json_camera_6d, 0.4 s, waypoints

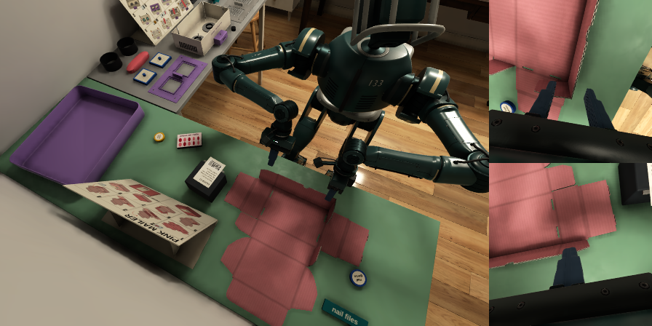R 99 -4 906, -15 76 64, -89 -38 24, 0. L 307 103 876, -6 65 76, 46 -65 60, 46. Base. Camera 1720, -4 -47 -88
{"right": {"position": [0.099, -0.004, 0.906], "rotation": [-0.423, 0.532, -0.734, -0.894, -0.378, 0.241], "gripper": 0.000}, "left": {"position": [0.307, 0.103, 0.876], "rotation": [-0.885, -0.388, 0.257, 0.461, -0.654, 0.599], "gripper": 0.046}, "base": [0.000, 0.000, 0.000]}

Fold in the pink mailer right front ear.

{"right": {"position": [0.100, -0.004, 0.906], "rotation": [-0.421, 0.533, -0.734, -0.894, -0.377, 0.240], "gripper": 0.000}, "left": {"position": [0.302, 0.137, 0.918], "rotation": [-0.877, -0.400, 0.265, 0.473, -0.627, 0.619], "gripper": 0.026}, "base": [0.000, 0.000, 0.000]}
